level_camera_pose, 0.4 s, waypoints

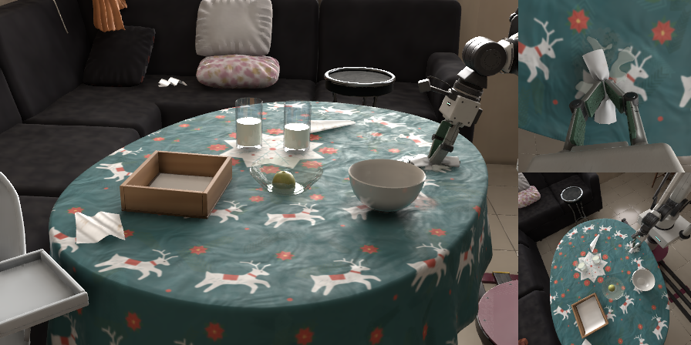R 404 534 1396, -33 94 -3, -7 0 100, 3. Camera 1268, 0 38 93, 100 -1 0
R601634599467594497493500600003

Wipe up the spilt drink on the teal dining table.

R601634610467594498494500600000
